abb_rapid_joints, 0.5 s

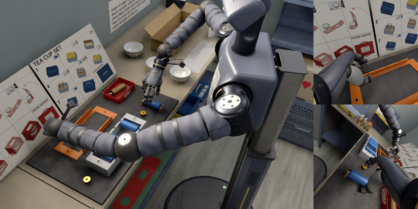R joints 72 74 -102 126 90 -27 -30, 376 -177 79, 5 13 -99, 32 94 14, 74, tips 15 3 125, 23 92 126, 6 93 126, -10 41 65, -22 39 59. L joints 70 20 -81 42 110 -41 -6, 717 90 66, -16 -47 -87, -95 32 0, 30, tips 15 -24 124, 24 -70 125, 6 -69 125, -10 -40 66, -21 -39 60. Torso joints 760. Base. Camera 206 921 1055, 10 -73 -68, -99 -17 3
T_ROB_R: MoveAbsJ [72.0,73.8,-102.1,125.9,90.1,-27.4,-30.5], vmax, fine, tool0;
T_ROB_R: g_MoveTo 74.2;
T_ROB_R: Set_thumb [15.3,3.2,124.9];
T_ROB_R: Set_index [23.5,92.1,125.7];
T_ROB_R: Set_middle [6.3,92.7,125.7];
T_ROB_R: Set_ring [-10.0,40.6,65.5];
T_ROB_R: Set_little [-21.7,39.1,59.3];
T_ROB_L: MoveAbsJ [69.6,20.3,-81.1,41.9,110.3,-40.5,-6.1], vmax, fine, tool0;
T_ROB_L: g_MoveTo 30.1;
T_ROB_L: Set_thumb [15.0,-24.2,124.0];
T_ROB_L: Set_index [24.2,-69.6,125.1];
T_ROB_L: Set_middle [5.9,-68.9,125.1];
T_ROB_L: Set_ring [-9.8,-40.1,65.8];
T_ROB_L: Set_little [-21.1,-38.8,59.6];
Set_torso [759.9];
Set_base [0.0,0.0,0.0];

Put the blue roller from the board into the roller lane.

T_ROB_R: MoveAbsJ [67.9,71.3,-103.4,122.6,87.8,-23.3,-31.9], vmax, fine, tool0;
T_ROB_R: g_MoveTo 35.3;
T_ROB_R: Set_thumb [15.3,21.4,124.7];
T_ROB_R: Set_index [23.5,71.2,125.7];
T_ROB_R: Set_middle [6.3,68.8,125.5];
T_ROB_R: Set_ring [-10.0,40.6,65.4];
T_ROB_R: Set_little [-21.5,38.7,59.0];
T_ROB_L: MoveAbsJ [69.6,20.4,-81.1,41.9,110.3,-40.5,-6.1], vmax, fine, tool0;
T_ROB_L: g_MoveTo 30.0;
T_ROB_L: Set_thumb [14.9,-23.9,124.0];
T_ROB_L: Set_index [24.3,-70.3,125.2];
T_ROB_L: Set_middle [6.0,-69.0,125.1];
T_ROB_L: Set_ring [-9.9,-40.2,65.4];
T_ROB_L: Set_little [-20.8,-38.9,59.7];
Set_base [0.1,0.0,0.0];
